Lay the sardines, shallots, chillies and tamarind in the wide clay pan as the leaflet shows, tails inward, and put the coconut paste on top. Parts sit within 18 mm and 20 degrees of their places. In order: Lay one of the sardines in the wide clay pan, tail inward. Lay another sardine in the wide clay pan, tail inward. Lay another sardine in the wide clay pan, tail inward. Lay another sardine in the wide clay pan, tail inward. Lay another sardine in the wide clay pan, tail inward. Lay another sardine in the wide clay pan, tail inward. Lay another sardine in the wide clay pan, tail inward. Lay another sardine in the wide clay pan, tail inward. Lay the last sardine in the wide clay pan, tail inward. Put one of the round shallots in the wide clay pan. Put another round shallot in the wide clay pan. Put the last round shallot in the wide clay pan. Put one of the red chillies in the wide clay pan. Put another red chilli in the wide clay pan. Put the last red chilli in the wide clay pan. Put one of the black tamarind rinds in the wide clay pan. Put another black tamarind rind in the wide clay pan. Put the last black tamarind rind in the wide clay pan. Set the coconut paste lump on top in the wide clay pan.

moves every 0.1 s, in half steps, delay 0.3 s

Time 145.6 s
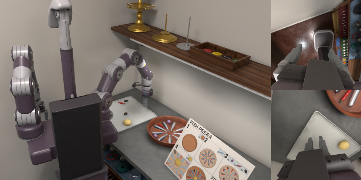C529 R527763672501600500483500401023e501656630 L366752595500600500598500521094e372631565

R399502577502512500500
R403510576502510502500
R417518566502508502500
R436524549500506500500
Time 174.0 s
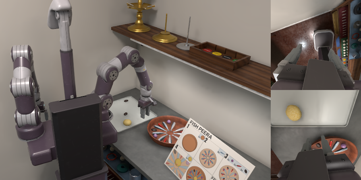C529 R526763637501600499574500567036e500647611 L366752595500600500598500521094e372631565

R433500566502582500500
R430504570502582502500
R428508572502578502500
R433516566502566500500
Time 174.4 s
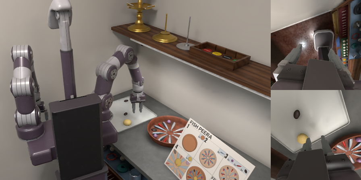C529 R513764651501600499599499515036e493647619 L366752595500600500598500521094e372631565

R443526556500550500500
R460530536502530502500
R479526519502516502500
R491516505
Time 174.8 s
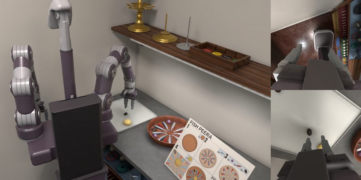C529 R500766665501600499594499465036e485651628 L366752595500600500598500521094e372631565

hold
hold
hold
hold
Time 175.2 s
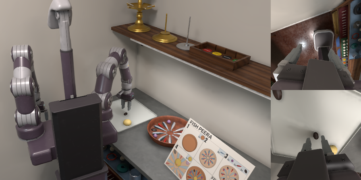C529 R496771669500600499589500455036e483656633 L366752595500600500598500521094e372631565

hold
R500498498
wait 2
R498510498502496500500
R498522498502492498500
R498532498500490498500
R498534498500492500500
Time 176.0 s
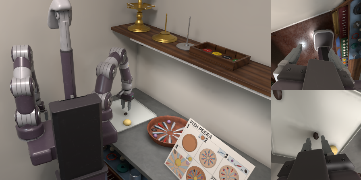C529 R496771669500600500590500456036e483656633 L366752595500600500598500521094e372631565

R498530498
R498524498
R498516498
R499508496
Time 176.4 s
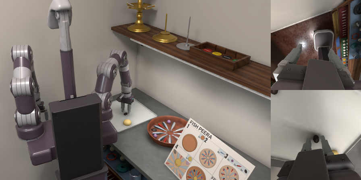C529 R496778669500600500592500461036e483660635 L366752595500600500598500521094e372631565

hold
R500498498
hold
R498498498500500500483
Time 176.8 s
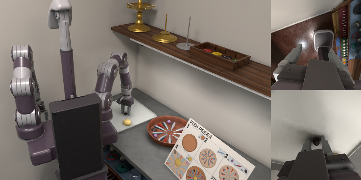C529 R496782669500600500592500461036e484663637 L366752595500600500598500521094e372631565

hold
hold
hold
hold
hold
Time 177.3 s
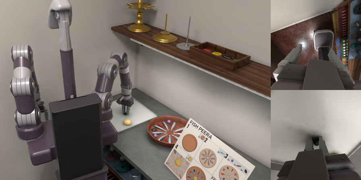C529 R495782669500600500592500461022e484663637 L366752595500600500598500521094e372631565

R500478498
R505456497
R524430490
R548418479500504500500
R580430468500508500500
R606456458500510500500
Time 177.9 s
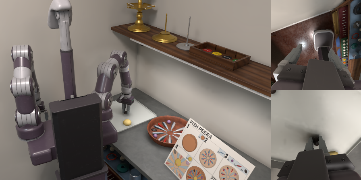C529 R496778669500600500592500461022e484660635 L366752595500600500598500521094e372631565

R621480454500512500500
R625492453500514500500
R625498453498516500500
R623500452498518498500
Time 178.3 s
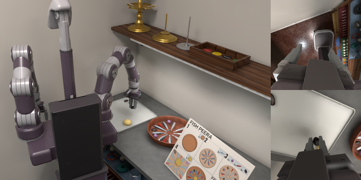C529 R511764663500600501590500457022e491651626 L366752594500600500598500521094e372631565

R625500453498518498500
R625498451500516498500
R625498451500516498500
R625500453500516498500
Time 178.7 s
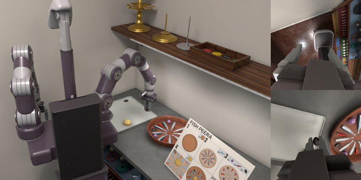C529 R537764654499600501585501447022e505654620 L366752595500600500598500521094e372631565

R623504452498514498500
R619508454498512498500
R603514462500510498500
R582520468500508498500
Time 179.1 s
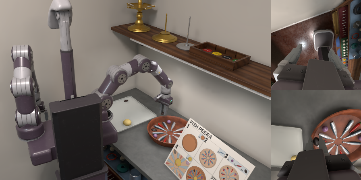C529 R562763645499600501578501438022e518662614 L366752594500600500598500521094e372631565

R552524478
R528524488
R511516496
R502506498
